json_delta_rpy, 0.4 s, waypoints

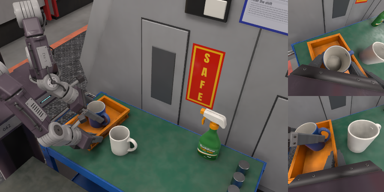R 475 64 914, 7 70 -71, 100 -10 0, 12. L 409 156 946, 42 47 -77, 74 -67 0, 78. Camera 1020 -457 1761, -40 65 -65, 85 53 0

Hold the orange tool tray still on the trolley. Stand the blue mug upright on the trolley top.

{"right": {"position": {"x": 0.0, "y": -0.3, "z": 0.4}, "rotation": {"roll": 0.2, "pitch": -0.3, "yaw": 0.1}, "grip": 0.07}, "left": {"position": {"x": -1.0, "y": -0.1, "z": 57.1}, "rotation": {"roll": 0.3, "pitch": -0.4, "yaw": 0.1}, "grip": 0.61}}
